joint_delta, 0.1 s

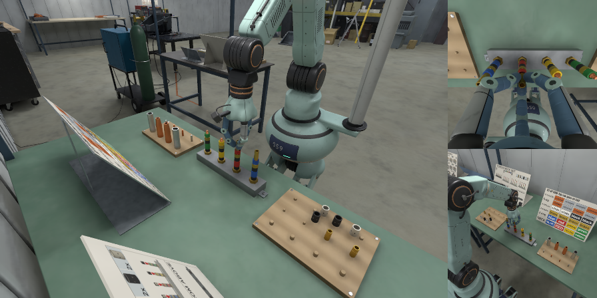R joints -5 9 114 -1 48 125, 403 37 137, 1 0 -100, -49 -87 -1, 7, tips 0 -11 146, 9 5 147, -11 5 146. Torso joints 251. Base. Camera 833 404 496, -59 -58 -56, -71 70 2

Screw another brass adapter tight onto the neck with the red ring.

R500499501497500777493t500512494i482493489m517491489 B500500500
